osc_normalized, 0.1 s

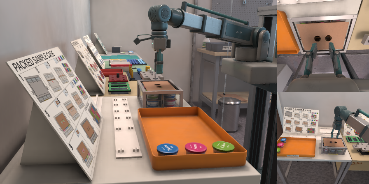R 628 327 157, 0 0 -100, -1 -100 0, 37. Camera 832 1409 328, -11 -97 -24, -99 11 0

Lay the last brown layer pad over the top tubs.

[-0.001, -0.001, 0.102, 0.000, 0.000, 0.000, -0.49]
